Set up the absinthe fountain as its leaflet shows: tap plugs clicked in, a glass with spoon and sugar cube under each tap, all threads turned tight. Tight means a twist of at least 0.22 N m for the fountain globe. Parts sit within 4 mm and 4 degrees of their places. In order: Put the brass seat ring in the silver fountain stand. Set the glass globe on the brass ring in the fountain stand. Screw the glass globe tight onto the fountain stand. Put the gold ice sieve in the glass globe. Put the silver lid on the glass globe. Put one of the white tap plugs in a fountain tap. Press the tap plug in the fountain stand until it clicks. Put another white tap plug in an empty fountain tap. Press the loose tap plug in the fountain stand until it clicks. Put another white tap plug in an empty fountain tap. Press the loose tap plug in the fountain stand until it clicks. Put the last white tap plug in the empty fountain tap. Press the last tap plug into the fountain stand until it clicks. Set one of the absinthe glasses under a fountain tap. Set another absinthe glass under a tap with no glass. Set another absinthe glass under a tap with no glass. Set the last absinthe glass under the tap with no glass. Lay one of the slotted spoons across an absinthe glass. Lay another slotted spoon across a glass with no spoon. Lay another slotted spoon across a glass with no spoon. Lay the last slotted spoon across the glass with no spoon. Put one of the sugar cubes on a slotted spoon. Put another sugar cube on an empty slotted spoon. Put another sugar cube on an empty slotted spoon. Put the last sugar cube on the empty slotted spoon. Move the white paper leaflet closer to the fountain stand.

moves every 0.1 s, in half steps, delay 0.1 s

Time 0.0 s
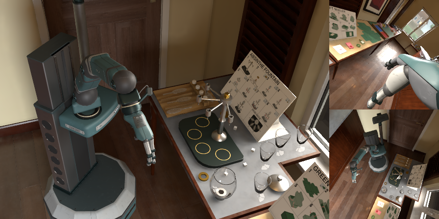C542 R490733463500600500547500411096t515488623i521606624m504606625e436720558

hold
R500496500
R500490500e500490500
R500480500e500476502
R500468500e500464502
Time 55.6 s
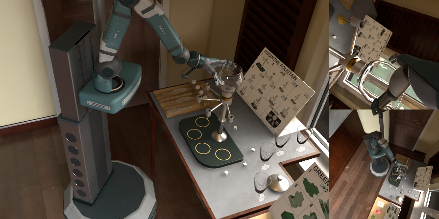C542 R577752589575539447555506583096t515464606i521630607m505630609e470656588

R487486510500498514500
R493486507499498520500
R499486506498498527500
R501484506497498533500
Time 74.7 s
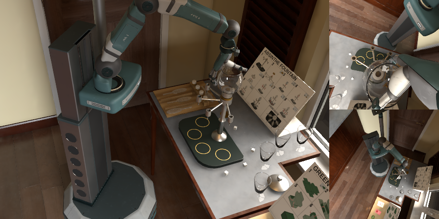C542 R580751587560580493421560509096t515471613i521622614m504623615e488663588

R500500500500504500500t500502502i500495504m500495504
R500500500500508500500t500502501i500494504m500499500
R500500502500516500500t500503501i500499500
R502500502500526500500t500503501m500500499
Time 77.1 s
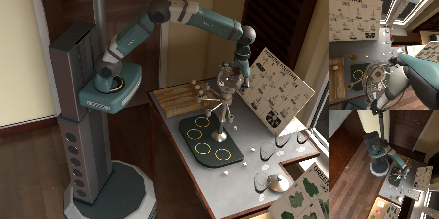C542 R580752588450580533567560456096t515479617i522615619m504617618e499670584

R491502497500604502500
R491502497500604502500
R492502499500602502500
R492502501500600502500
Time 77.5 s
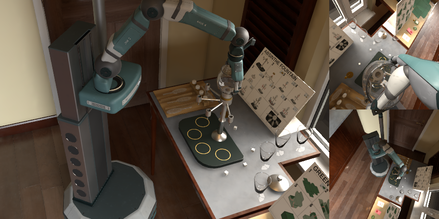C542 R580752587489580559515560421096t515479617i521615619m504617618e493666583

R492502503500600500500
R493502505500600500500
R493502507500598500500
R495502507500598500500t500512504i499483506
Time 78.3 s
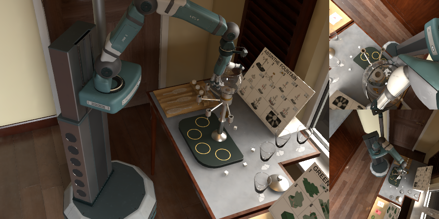C542 R580752587558580516423560479096t515479617i521615619m504617618e487663587

hold
hold
Rt499506502i500492503m500496501
R504502499500494498500t500500499i500500501m500500501
R504502499500476498500t501498499i500502499m500502499
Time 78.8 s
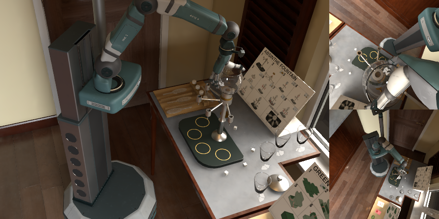C542 R580752587559580511421560486096t515479617i521616619m504617618e487663587

R504502497500456498500t500496497i500503497m500504496
R505502495500430500500t496494497i500506494m500505495
R505502495500410500500t497493496i500506494m500505496
R505500495500402498500t500496498i500503497m500502500
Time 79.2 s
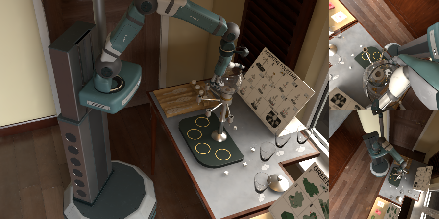C542 R580752587552580529430560461096t515475615i521620615m504621615e487663586

R507498495500402498500
R508498497500400500500i500499501
R508500499500400500500
R508502501500398500500i500499501
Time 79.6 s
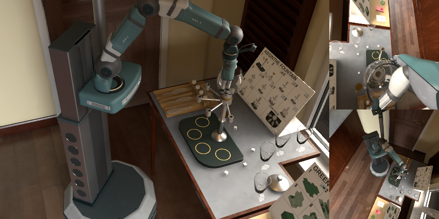C542 R580752587519580557475560424096t515471613i521623612m504623615e490664584

R507500503500396500500
R507500505500396500500
R507500505500394498500
R505500505500392498500
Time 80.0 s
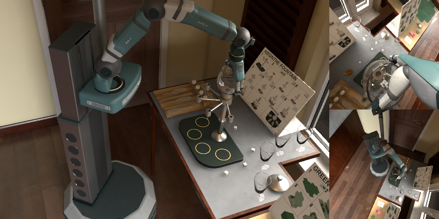C542 R580752588473580554536560429096t515471613i521622613m504623615e496668583

R503500508500392500500
R501500510500392500500
R501500508500390500500
R497500507500388500500
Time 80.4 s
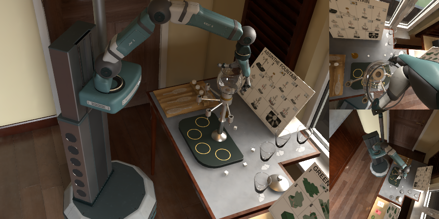C542 R580752588442580516577560478096t515471613i521622613m504623615e500672584

R495500509500388500500
R495498507500388500500
R495498505500390500500
R493500505500390500500
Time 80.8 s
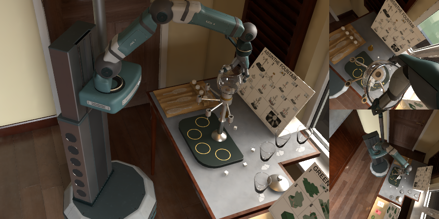C542 R580752588450580467567560543096t515471613i521622613m504623615e502673587

R492500503500396500500
R494500501500436500500
R498500498500478500500
hold
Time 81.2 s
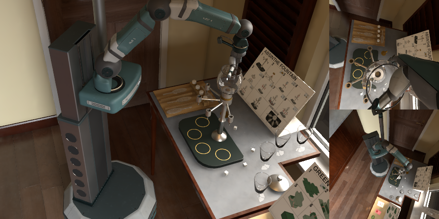C542 R579752588483580442524560576096t515471613i521622613m504623615e499671589

hold
R500500500500502502500t500503502i500495503m501494504
R500500500500504502500t500504503
R502500500500506500500i500496503m500494504
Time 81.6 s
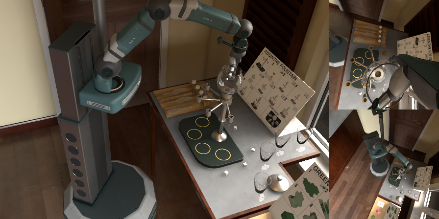C542 R579752588483580442523560577096t515471613i521621614m504622616e499671589

R500500500500508500500t500503502i500497503m500494504
R500500498500516500500t500499500m500499500
R502500498500528500500t500497497i500495503m500500499
R503500495500550500500t500503501i500497501m500496501
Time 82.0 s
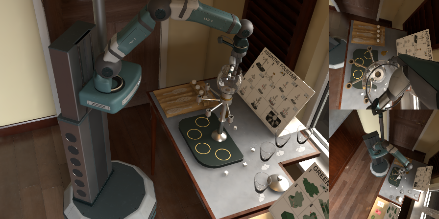C542 R579752588479580444528560575096t515474616i521617618m504618620e500671589

R505500495500572500500t500513505i500491503m500492503
R505502493500590500500t501522509i499485505m500488504
R505502491500602500500t501522507i499484505m500488503
R503502491500606500500t501522507i499483505m500487503
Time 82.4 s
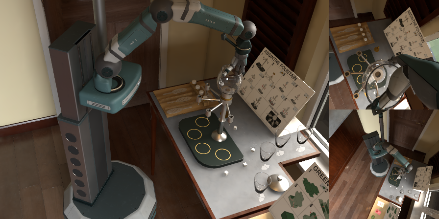C542 R580752588454580461561560552096t515477617i522615618m505617620e502673588

R500502490500606500500
R499502490500608500500
R497502490500606500500
R495502493500606500500
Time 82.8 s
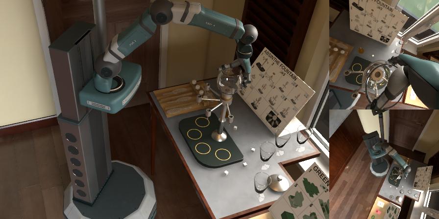C542 R580752588440580506580560492096t515478617i521614619m504616620e501672585

R493502493500604502500
R491502495500602502500
R491502497500598500500
R492502499500582500500
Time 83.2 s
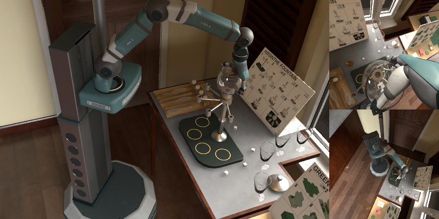C542 R580752587462580547551560438096t515478617i521614619m504616620e497669583

R494502501500564502500
R494502503500554502500
R494502503500552502500
R496502503500552502500
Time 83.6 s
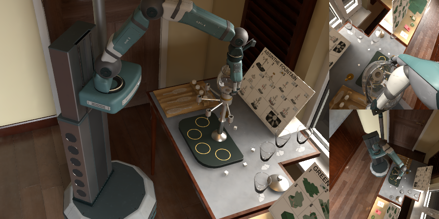C542 R580752587491580559513560421096t515478617i521614619m504616620e493666583

R497502505500550500500t500520506i500483505
R497502505500550500500
R497502505500552500500
R497502507500552500500
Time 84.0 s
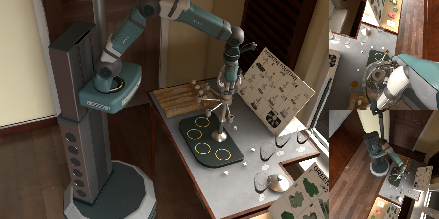C542 R580752587514580559482560422096t514478617i522614619m504616620e490665584

R497502507500548500500
R499502506500536500500
R501502506500524500500
R501502504500518500500t504519506i497483505
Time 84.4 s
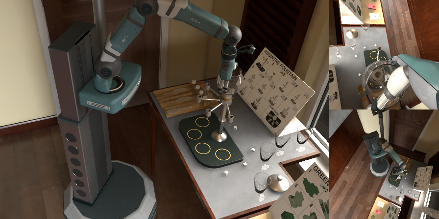C542 R580752587533580551457560433096t513478617i523614619m505617620e488663585

R501502504500518500500
R500500502500496500500
R502500502500490500500t507519506m498487503
R502500502
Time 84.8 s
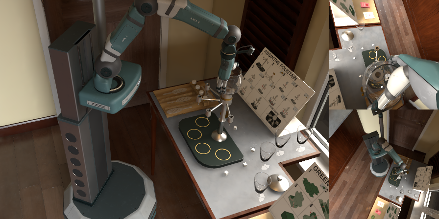C542 R580752587536580549453560435096t513478617i523614619m505617620e488663585

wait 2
Rt501515505i498488504m499491502
Rt501504502i500497502m500497501
Rt500499499i500501499m500501499
Rt501496498i500503498m500503498
Rt501494497i500505496m500505495
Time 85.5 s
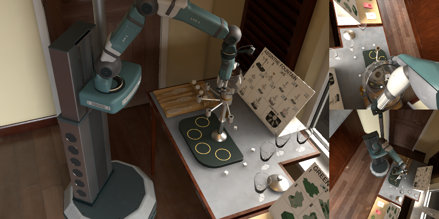C542 R580752587535580549454560435096t514477617i522616618m504618619e488663585

R500500500t499487488i499514488m500513487
Rt500489490i499512490m500511490
Rm500507494
Rt504492493
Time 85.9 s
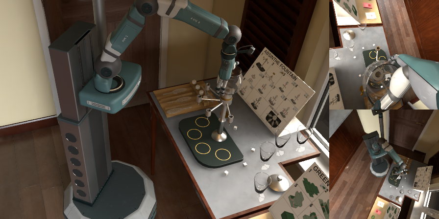C542 R580752587535580549454560435096t512468611i521629607m504630608e488663585

hold
R500496500t501500500
R500478500
R500458500
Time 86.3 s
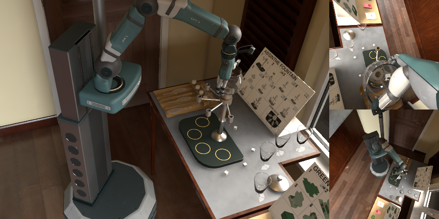C542 R580751587535580549454560435096t515464606i521630606m504631608e488663585

R498440500
R498430500
R496434499
R490446500
